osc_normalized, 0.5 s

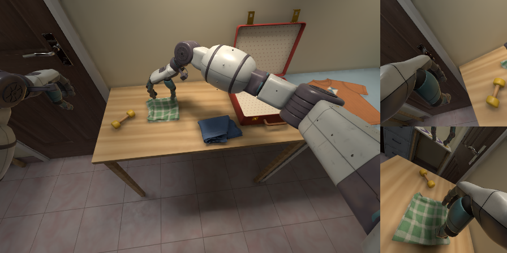R 795 68 68, 1 5 -100, 22 97 5, 68, tips 21 10 153, 30 98 154, 6 99 155. L 686 405 184, 20 4 -98, -96 -18 -20, 41, tips 22 -27 153, 29 -88 155, 6 -88 155. Base. Head -6 54. Camera 210 -7 600, 59 -6 -81, -10 -99 0

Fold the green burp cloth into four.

[-0.048, -0.145, 0.022, -0.009, 0.003, 0.105, 0.35, 0.007, 0.108, -0.005, 0.000, -0.078, -0.007, 0.000, -0.055, -0.006, 0.000, 0.000, 0.000, 0.000, 0.000, 0.000, 0.31, 0.000, 0.000, 0.000, 0.000, 0.000, 0.000, 0.000, 0.000, 0.000, 0.000, 0.000, 0.000, 0.000, 0.000]
